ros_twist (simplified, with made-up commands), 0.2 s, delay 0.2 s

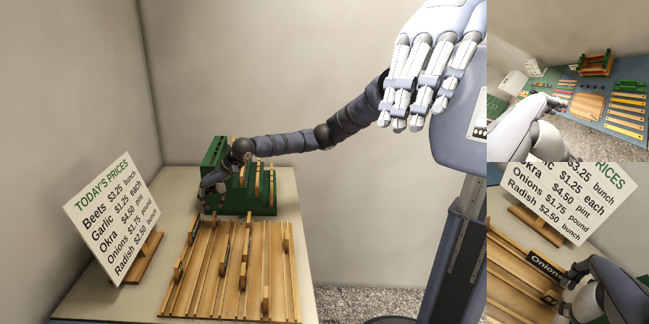R 395 -643 93, 0 0 -100, 66 -75 0, 23, tips 15 28 125, 24 65 125, 6 65 125, -10 40 66, -21 39 59. L 504 -69 536, 0 0 -100, -100 0 0, 96, tips 15 12 123, 21 -106 124, 4 -106 125, -13 -107 122, -28 -104 102. Base. Camera 900 52 633, -62 -67 -41, -72 69 -3

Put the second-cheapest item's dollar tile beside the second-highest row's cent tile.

right_twist: {linear: {x: -0.002, y: 0.003, z: -0.002}, angular: {x: 0.00, y: 0.00, z: 0.00}}
right_gripper: {position: 0.023}
right_thumb: {thumb_x: 0.000, thumb_y: 0.000, thumb_z: 0.000}
right_index: {index_x: 0.000, index_y: 0.000, index_z: 0.000}
right_middle: {middle_x: 0.000, middle_y: 0.000, middle_z: 0.000}
right_ring: {ring_x: 0.000, ring_y: 0.000, ring_z: 0.000}
right_little: {little_x: 0.000, little_y: 0.000, little_z: 0.000}
left_twist: {linear: {x: 0.000, y: 0.000, z: 0.000}, angular: {x: 0.00, y: 0.00, z: 0.00}}
left_gripper: {position: 0.096}
left_thumb: {thumb_x: 0.000, thumb_y: 0.000, thumb_z: 0.000}
left_index: {index_x: 0.000, index_y: 0.000, index_z: 0.000}
left_middle: {middle_x: 0.000, middle_y: 0.000, middle_z: 0.000}
left_ring: {ring_x: 0.000, ring_y: 0.000, ring_z: 0.000}
left_little: {little_x: 0.000, little_y: 0.000, little_z: 0.000}
cmd_vel: {linear: {x: 0.000, y: 0.000}, angular: {z: 0.00}}
